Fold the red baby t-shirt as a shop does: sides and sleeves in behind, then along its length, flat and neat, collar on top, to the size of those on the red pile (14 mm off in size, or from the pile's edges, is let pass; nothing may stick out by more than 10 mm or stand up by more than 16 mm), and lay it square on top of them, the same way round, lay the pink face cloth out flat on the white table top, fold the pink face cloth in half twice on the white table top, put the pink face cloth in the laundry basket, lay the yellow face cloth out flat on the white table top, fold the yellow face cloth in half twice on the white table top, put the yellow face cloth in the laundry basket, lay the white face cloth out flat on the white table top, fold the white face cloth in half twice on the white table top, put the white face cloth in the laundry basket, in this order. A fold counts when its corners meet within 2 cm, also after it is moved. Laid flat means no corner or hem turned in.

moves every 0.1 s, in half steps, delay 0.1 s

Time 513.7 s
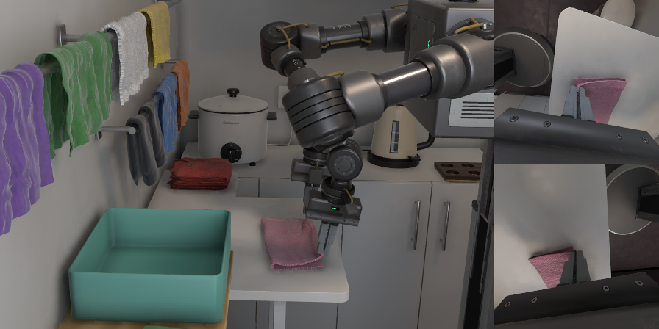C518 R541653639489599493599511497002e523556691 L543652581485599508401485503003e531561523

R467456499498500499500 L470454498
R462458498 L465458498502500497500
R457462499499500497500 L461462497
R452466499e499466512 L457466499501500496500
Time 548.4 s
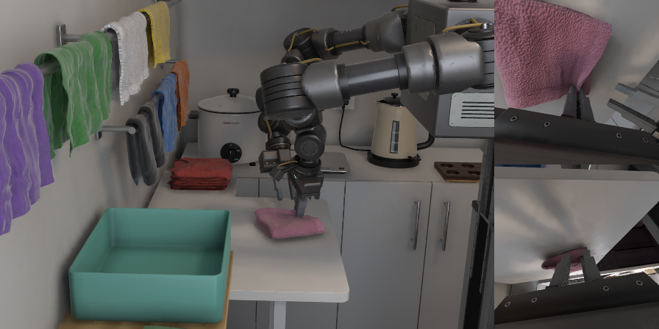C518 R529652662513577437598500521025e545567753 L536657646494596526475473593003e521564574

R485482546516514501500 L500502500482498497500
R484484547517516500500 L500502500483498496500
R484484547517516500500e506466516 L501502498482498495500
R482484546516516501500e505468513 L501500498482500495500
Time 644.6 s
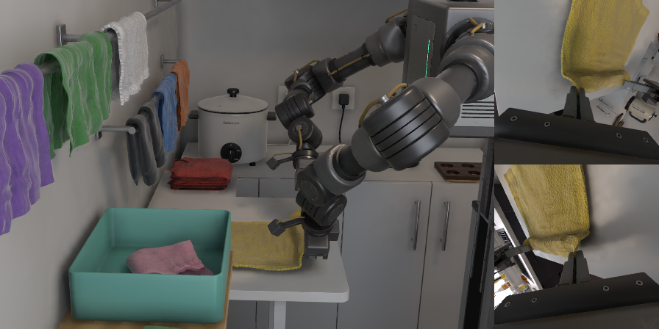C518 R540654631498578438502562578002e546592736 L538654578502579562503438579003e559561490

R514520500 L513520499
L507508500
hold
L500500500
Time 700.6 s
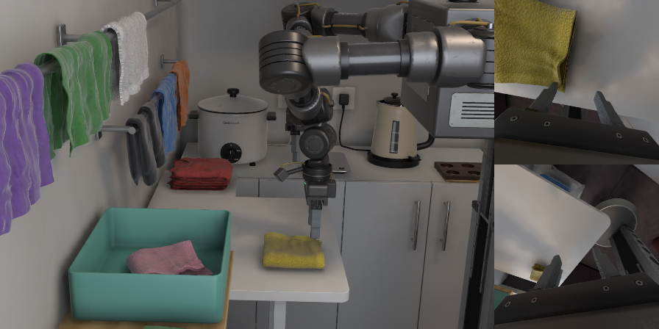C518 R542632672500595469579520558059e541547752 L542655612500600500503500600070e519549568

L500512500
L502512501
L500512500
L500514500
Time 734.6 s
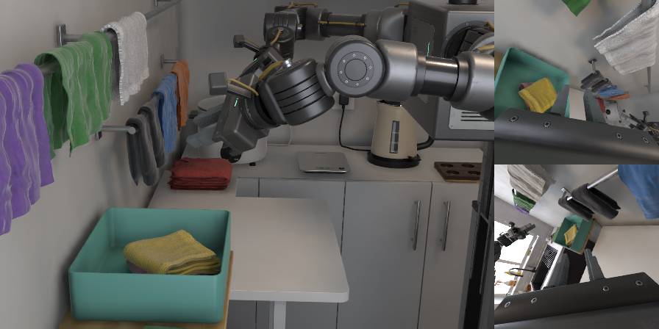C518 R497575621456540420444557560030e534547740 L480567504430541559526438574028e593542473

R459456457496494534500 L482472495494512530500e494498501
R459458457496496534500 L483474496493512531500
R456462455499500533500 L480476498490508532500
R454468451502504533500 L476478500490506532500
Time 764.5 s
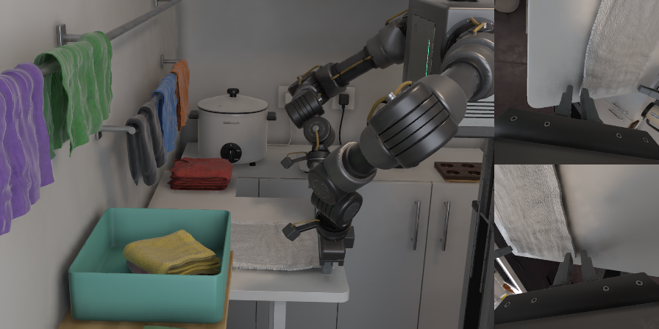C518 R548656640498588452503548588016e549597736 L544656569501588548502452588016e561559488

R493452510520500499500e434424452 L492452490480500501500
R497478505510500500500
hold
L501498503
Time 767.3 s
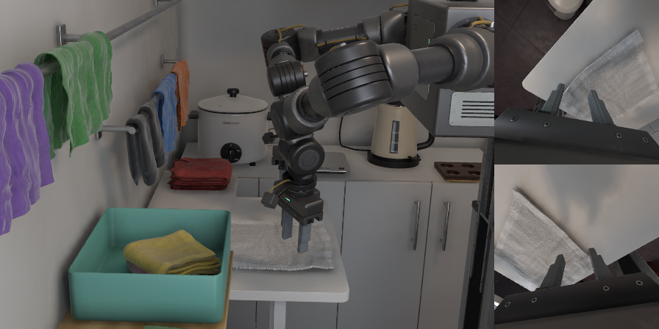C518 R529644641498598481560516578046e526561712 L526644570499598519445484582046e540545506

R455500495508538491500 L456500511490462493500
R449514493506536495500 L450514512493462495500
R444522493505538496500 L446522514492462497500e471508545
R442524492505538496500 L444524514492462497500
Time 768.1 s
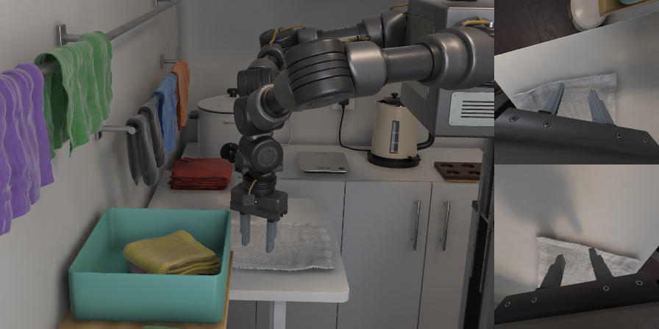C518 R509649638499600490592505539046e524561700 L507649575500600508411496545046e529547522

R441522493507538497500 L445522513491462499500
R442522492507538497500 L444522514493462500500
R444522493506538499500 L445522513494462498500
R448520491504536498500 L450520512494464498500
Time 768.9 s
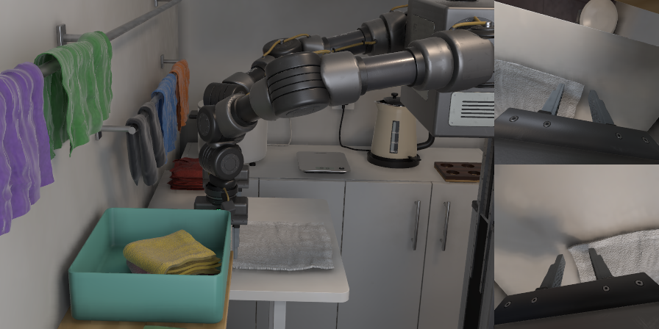C518 R490656635501600497600499497046e526565681 L489656579501600500400501503046e523555540

hold
hold
hold
L498500499
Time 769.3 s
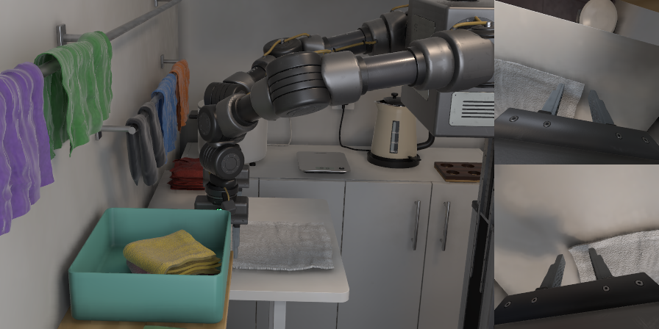C518 R490656636500600497600500498046e526565681 L489656579500600500400500503046e523555540

R500500500 L498500499
hold
hold
R500510500500502500500 L502510501500498500500
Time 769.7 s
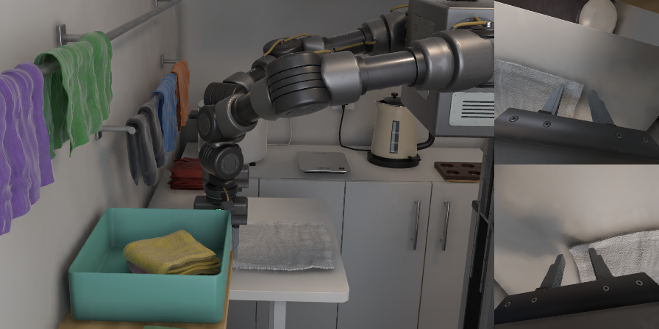C518 R490656636500600497600500498046e526565681 L489656579500600500400500504046e523555540

R500518500 L502520501
R500518500 L502518501
hold
hold
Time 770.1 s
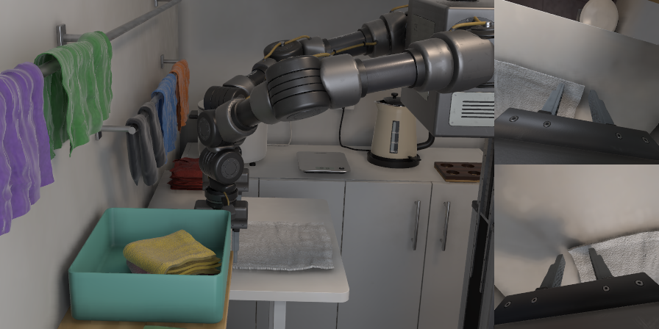C518 R490658636500600497600500497046e527567680 L489659579500600500400500503046e523557541

L502500501
hold
hold
hold
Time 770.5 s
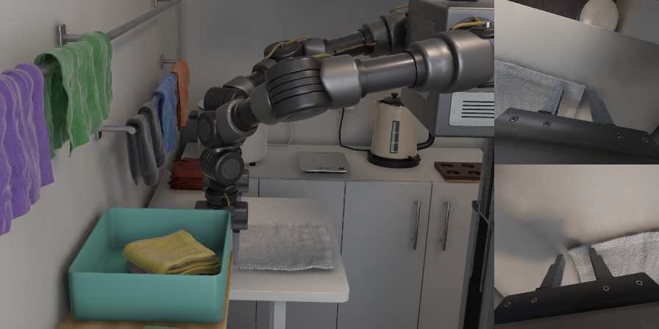C518 R490659636500600497600500497046e527567680 L489659579500600500400500503046e523557541

L502498501
hold
hold
L500500500
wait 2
R500502500 L500502500
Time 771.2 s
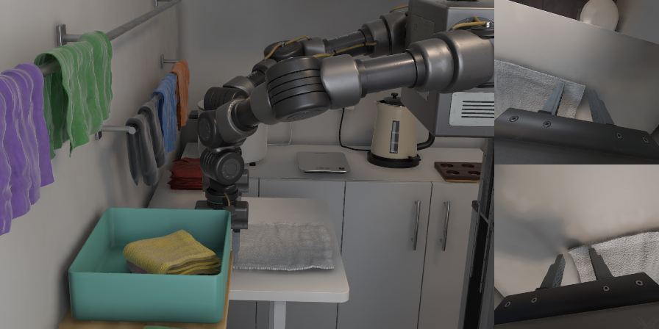C518 R490659636500600497600500497046e527567680 L489659579500600500400500503046e523557541

R500504500 L500504500
R500506500 L500506500499500502500
R500508500 L500508500e499496504
R500508500 L500508500e499496504
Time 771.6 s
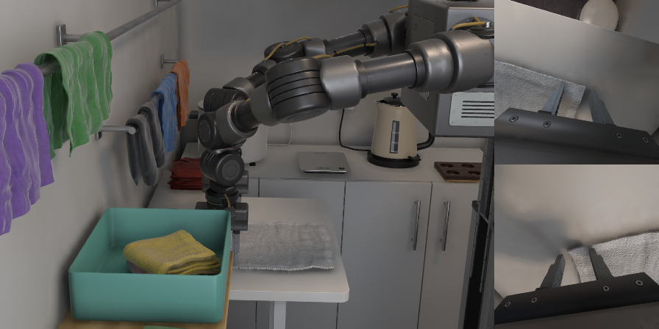C518 R490660636500600497600500497046e527567680 L489660579500600500400500503046e523557541

R500508500 L497508501e498504506
R500508500 L500508500e501506503
R500500500 L500500500
hold
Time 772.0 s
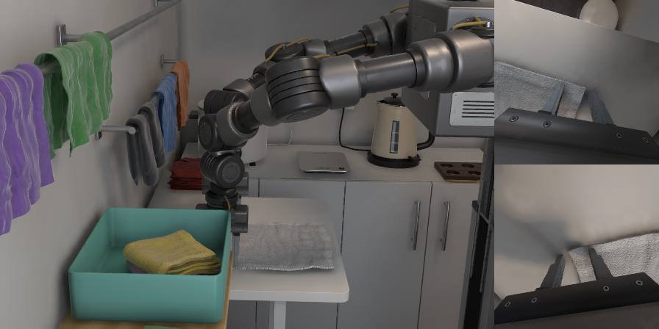C518 R490660636500600497600500497045e527568679 L489660579500600500400500503046e523557542

hold
hold
hold
hold
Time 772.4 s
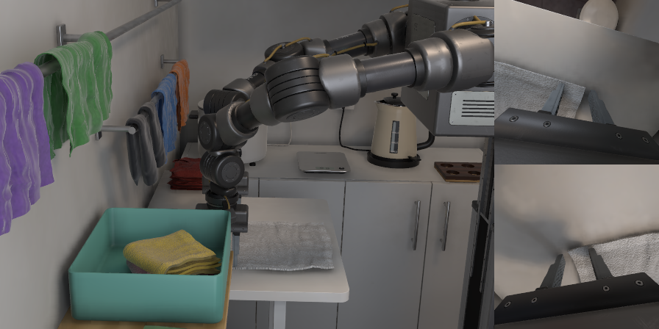C518 R490660636500600497600500497046e527568679 L489660579500600500400500503046e523557542

hold
R500502500 L500502500
R500504500 L500504500
hold
R501504498 L500504500
L500506500
R500506500500500500496 L500506500500500500496
R501506498
R503506499500500500492 L503506499500500500492
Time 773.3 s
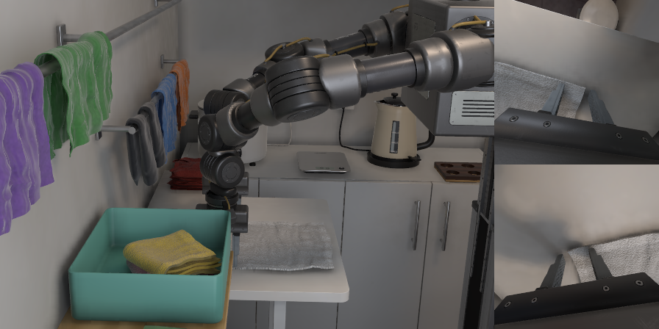C518 R490661636500600497600500497043e527568679 L489661579500600500400500503044e523557542

R503506499 L503506499
R504506501500500500496 L504506501500500500494
R506506499
R506506499500500500496 L504506501500500500497
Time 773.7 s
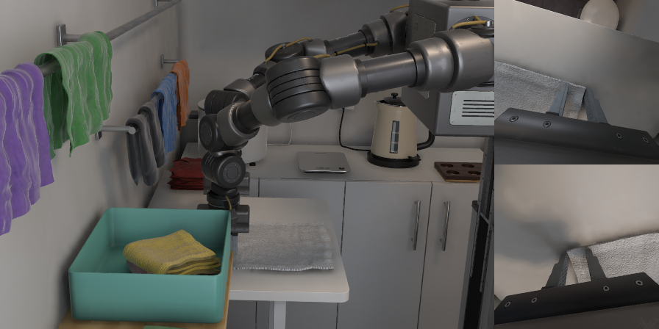C518 R491661636500600497600500497033e527568680 L490661579500600500400500503032e523557542

R506506499 L507506500
R506506499500500500496 L506506499500500500496
R507506500 L506506499
R506506499500500500496 L506508499500500500496
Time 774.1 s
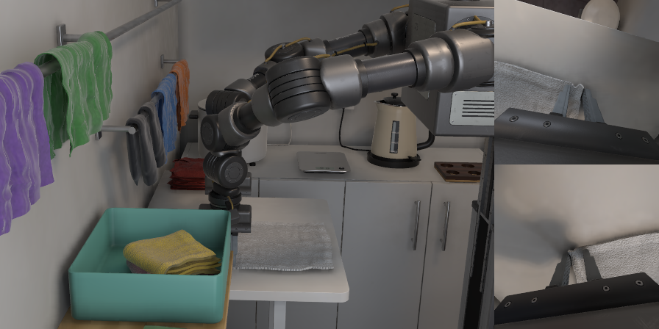C518 R492661636500600497600500497025e527568680 L491661579500600500400500503025e523557541

R507506500 L507506497
R506506499500500500496 L506506499500502500496
R507506500 L507506497
R504508501500500500496 L506508499500500500495
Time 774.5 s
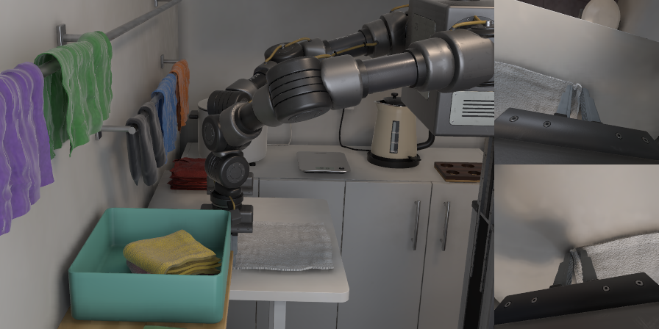C518 R493661635500600497600500497016e527568681 L492661579500600500400500503017e523557540

R506506502 L507506497
R506506502500498500487 L506506499500500500488
R509508501 L508508498
R509508501500500500500 L508508498
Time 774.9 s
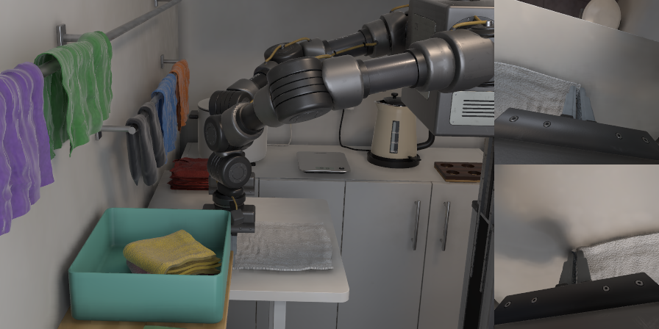C518 R494661635500600496600500497004e527569682 L493661579500600500400500503005e524557539

R510506500 L509506497
hold
L504508498
hold
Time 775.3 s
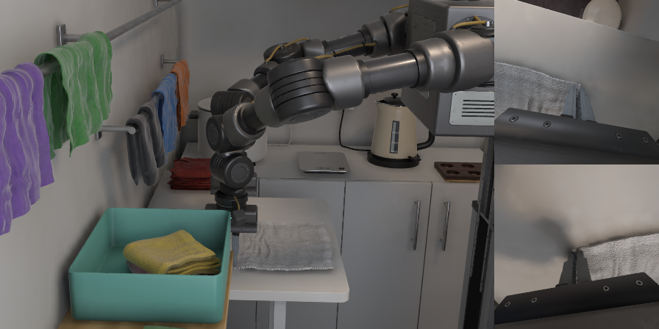C518 R495661635500600496600500497004e527569684 L494661579500600500400500503005e524557538

R502508501
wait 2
R503488502501500503500 L504488498501500503500
R506470502501500506500 L507470497501500506500
R509456501500500507500 L509456497502500508500
R514454500499500509500e490468532 L516454499502500508500
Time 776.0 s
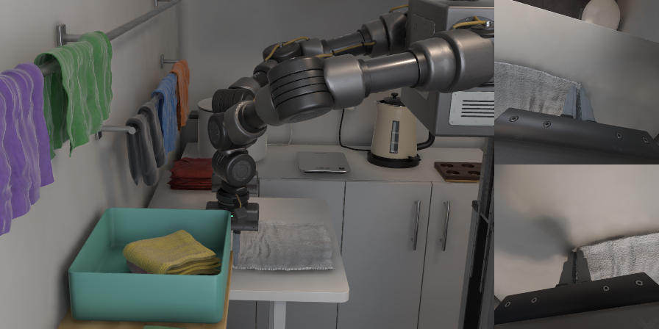C518 R495658635498600496600502497004e526568686 L494658579498600501400498503005e524555536

R522456500497500508500e488462528 L520458499503500507500
R526460501497498508500e489462526 L523462499503500507500
R529464501498498506500e493466524 L527466499503500507500
R532466500500500507500e495466518 L530468499503500509500
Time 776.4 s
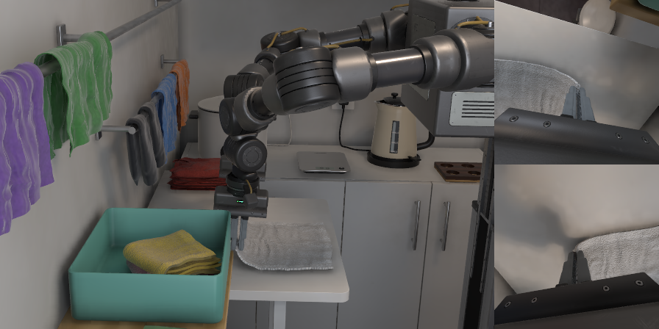C518 R499650635493600495600507497004e524561692 L498650579493600502400493503005e526550530

R537470499500500507500e495470514 L536470498503500509500
R540474499499500509500e496468509 L540474499502500508500
R544478499499500509500e497466505 L543478498503500507500
R546480500499500509500e497470508 L544482499503500507500
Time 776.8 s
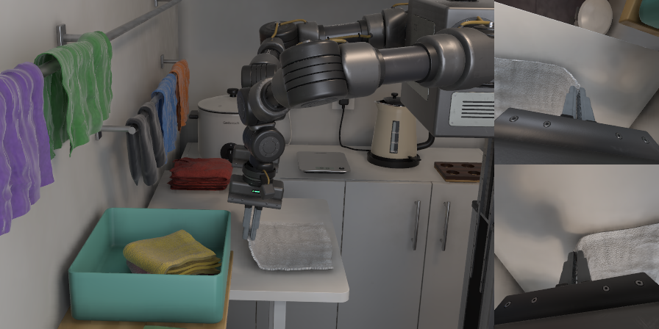C518 R506644635487599494599513497004e523555695 L504644579487599504401487503005e528547525

R546486500498500506500e498476499 L547486499504500508500
R549490500498500506500e498472496 L547490499503500509500
R549494500499500509500e499476487 L548494497502500508500
R552500499499500509500 L550500498502500508500
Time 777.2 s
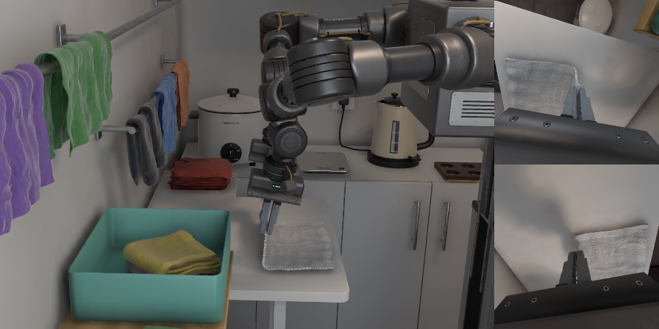C518 R515641635482598493598518497004e523549695 L513641579482598506402482503005e531546520

R550504498499498509500 L550504498503500507500
R549508500500498507500e501496474 L549508500503500507500
R549514500499500509500e501488464 L547512499503502507500
R546516500499500509500e501494464 L546518498502502508500
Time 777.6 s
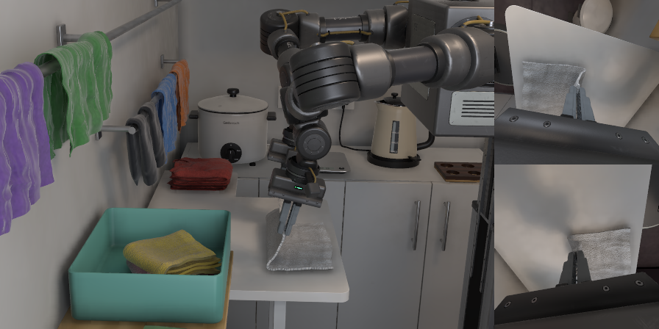C518 R525641635477597492597523497004e523548692 L523641579477597508403477502005e532548518

R544522499499500509500e502514465 L543522498503500509500
R542524500500500507500e504526466 L540524499503500509500
R539530500500500507500e506530463 L537528499502500508500
R534532500499498509500e506528463 L534532500502502508500
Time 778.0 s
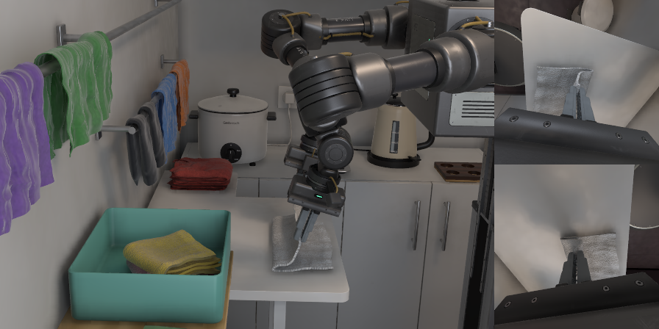C518 R533645635471595491596528497004e524550685 L531645578471595510404471503004e532553518

R529536501499498509500e510534465 L530534499502502508500
R526536501499500509500 L526536498504500508500
R523538499499500509500 L520538499504500508500
R517538500499500509500 L516538499502500508500
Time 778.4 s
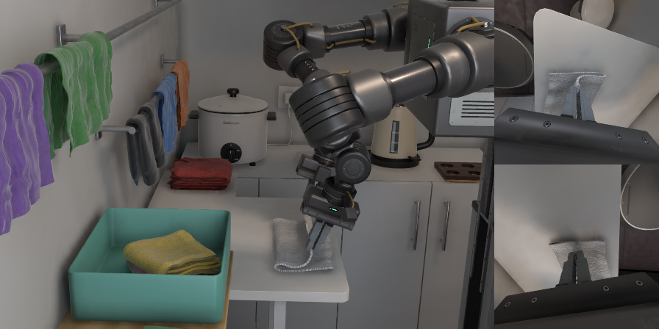C518 R539652635466594490594533497004e525556679 L537652578467594512406466503004e534562518

R510528500 L508526498
L503510499501500503500
hold
hold
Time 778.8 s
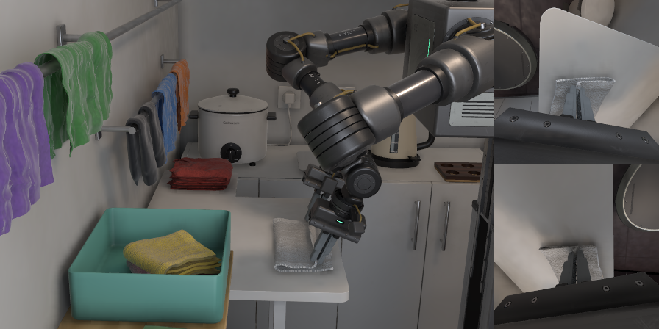C518 R542657634463592489593537497004e527562675 L539657578463592513407463503004e538570515

hold
R503500499 L503502499
R504502501499500497500 L504502501499502497500
R506504499 L506504502501502496500
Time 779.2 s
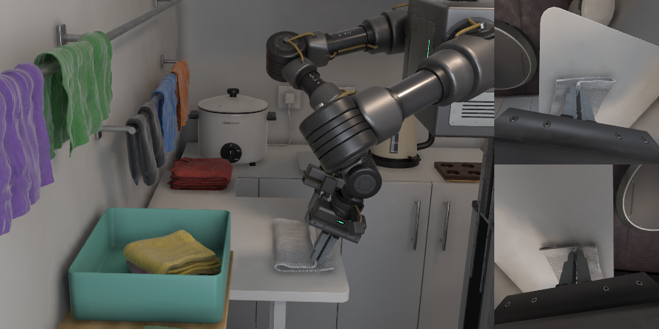C518 R542657634463592489593537497004e527562675 L540657578464592513407463502004e538570515

R506504499501500496510 L504502501499500494510
R507504500501500488505 L506502499499500487505
R507502500502500480514 L507500500496500481514
R507500500501500474500 L507500500497500476500
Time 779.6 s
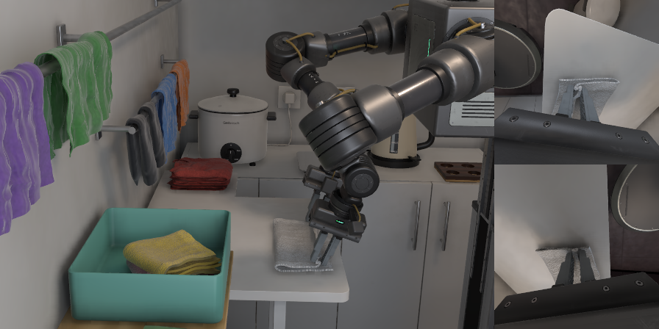C518 R543658634469594490595531497014e526562677 L541658578470594513405469503011e538569515

R508498498501500474500 L508500503495500475500e481470514
R507498500502500480500 L506500502495498479500
R504498498502500487500 L503498499495498487500
hold
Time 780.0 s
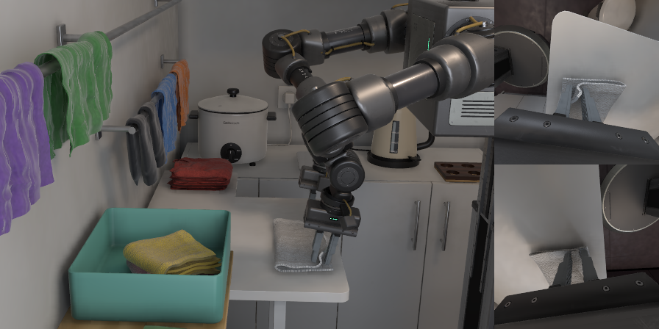C518 R544658634484598491599516498018e525561685 L542658578484598510401484503018e535564517

R500500500 L500500500499500497500
R500500500501500498500
hold
L500500500
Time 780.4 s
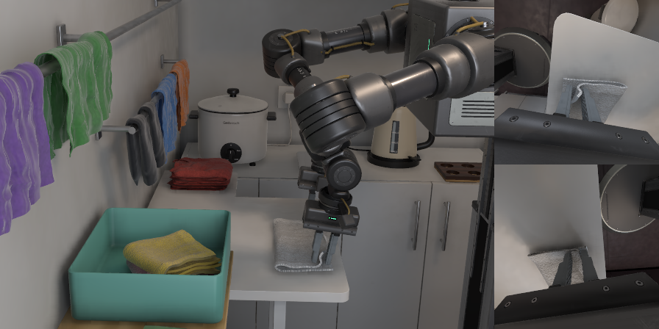C518 R544658634486599492599514497018e525561685 L542658578486599509401486503018e534563518

hold
R507498500501500498506 L506498499499500497506
R516498499501500496500 L514496500499500494500
R523498499501502491512 L522494500497500491512
R527498499502502490500 L527496499497500491500
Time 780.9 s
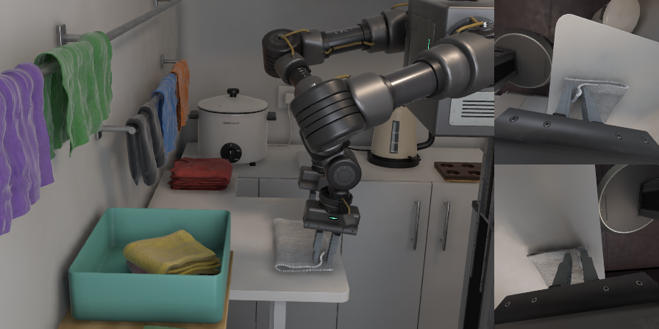C518 R546657634487599492599513497024e525561685 L543657578488599509401487503024e534563519

R527498499501500491500 L526496498497500491500
R527498499500500493500 L524500500498500492500
R524500500499500494500 L524502500500500493500
R524500500499500494500 L524502500499500494500
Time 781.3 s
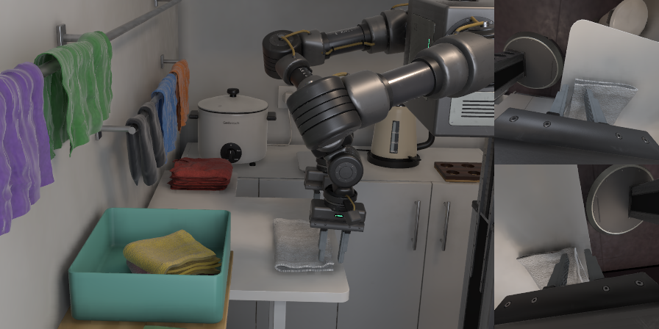C518 R551657634493600493600507497030e525562684 L548657578494600507400494503030e533562520

R519504501502500494500 L520504499499500494500
R510508500503500492500 L509510501497500493500
R501498503501500491500 L501498498497500493500
R494470508493500495500e492472529 L495470497499500494500
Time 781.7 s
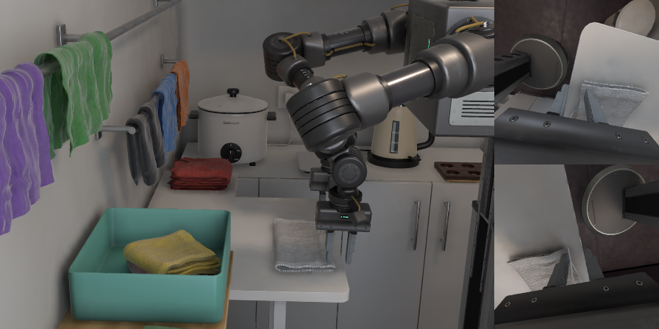C518 R554658634497600494600503497030e525563684 L552658578498600506400498503030e532564521

R491446513488500499500 L493446495
R491436513487500501500 L495438497503500499500
R493450510490500500500 L498450496
R497474505 L499472497
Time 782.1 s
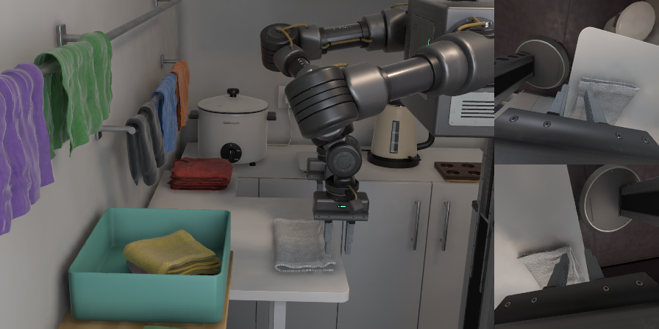C518 R553650636499599488600501497030e524557691 L551650577500600507400500503030e532557520

hold
L498500499
hold
hold
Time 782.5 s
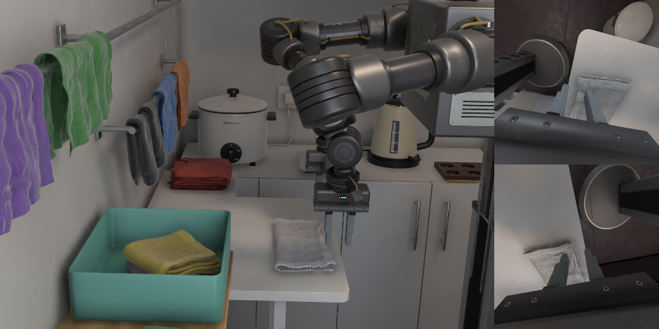C518 R552646636499599486600501497030e523554694 L551646577500600507400500503030e532554519

R502498501
hold
hold
hold
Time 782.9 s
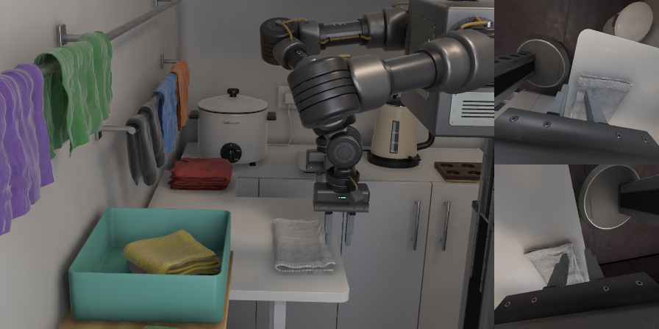C518 R552646636499599486600501497030e523554694 L551646577500600507400500503030e532554519

hold
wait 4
R495490521496488502503 L484502509497500501510
R491482540492474504507 L470502518494500501520
R487476554491466506500 L460502526493500500500e476486544
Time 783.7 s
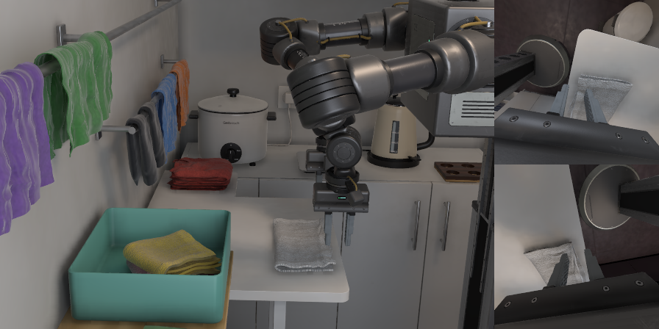C518 R552646637499599485600501499030e523554695 L550647577500600507400500503030e531554520

R487476557490466508503 L462502527493500500521
R488474555490466508500 L461504524493500500500
R488474552491468506500 L465506519493500500500
R487474557493466507500 L469512517
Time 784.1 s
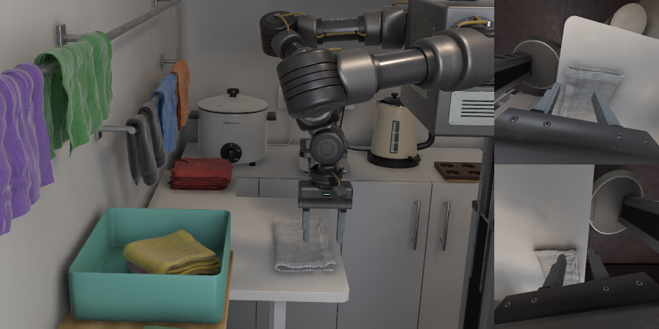C518 R550641648498598478597506521040e525551713 L542647582500600502400500503060e527552528

R487476564493466507500 L476518517
R485476570493468510500 L480522518
R485474570493468510500e545476604 L481522516
R485474567493468510500 L480522515
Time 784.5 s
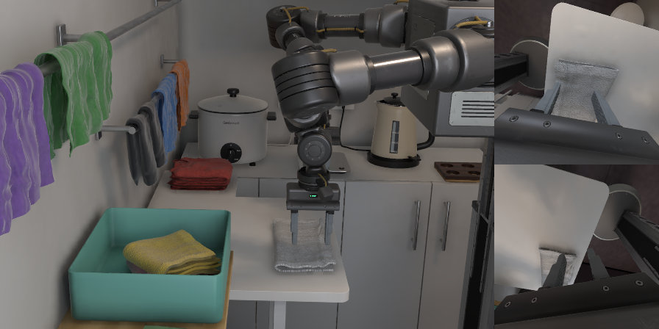C518 R547636660499596473590513542040e531548733 L537650585501600500400501503060e525553533

R487476564494468508500 L482520512
R492484543497478505500 L489514509
hold
hold
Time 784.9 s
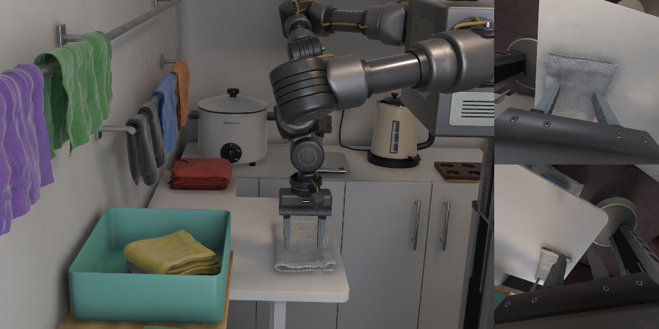C518 R545632672499595469579520558040e540545751 L534654588501600500400501503060e525556535

hold
L499500497
R500500500
hold
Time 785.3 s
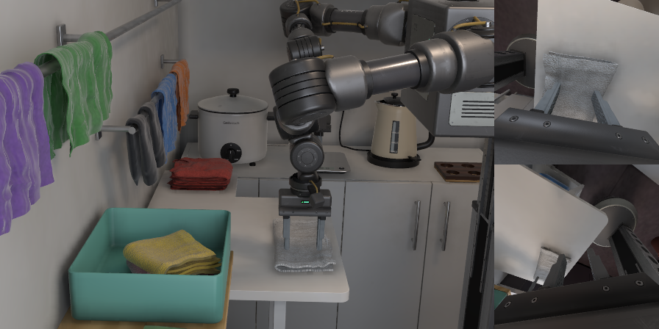C518 R545631672500595469578519559040e540545751 L533654588500600500400500503060e525556535

L500504500
L500510500
L500514500
L500514500
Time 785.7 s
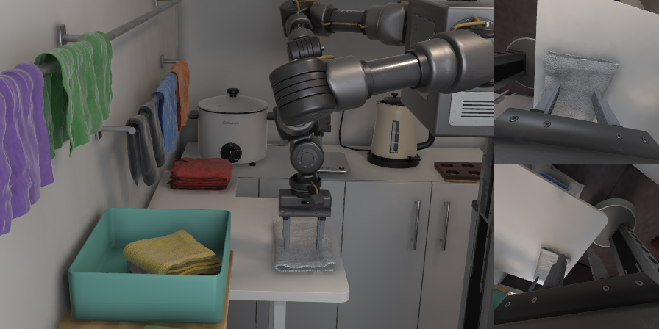C518 R545632672499595469579519559040e540545751 L533655588500600500400500503060e525557535

L500512500499498502500
L503512499
L502512501
L500512500
